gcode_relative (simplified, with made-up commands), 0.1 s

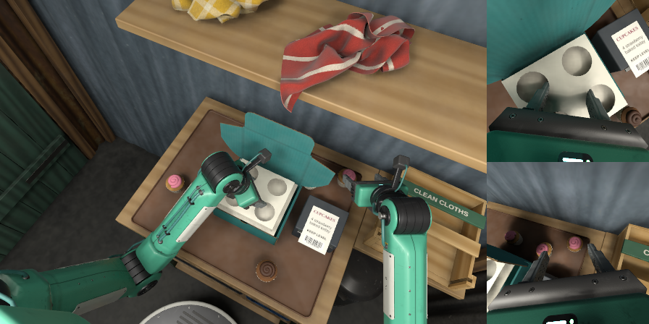R 721 -203 173, 60 37 -71, 52 -85 0, 74. L 572 26 116, 34 -27 -90, -63 -78 0, 65. Base. Camera 266 -96 901, 42 22 -88, 50 -87 1

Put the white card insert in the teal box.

T1 G91 G1 X5.7 Y0.9 Z-15.3 A-0.3 B1.0 C-2.5 S74.0
T2 G91 G1 X2.0 Y0.0 Z-4.8 A0.0 B0.0 C0.0 S62.4
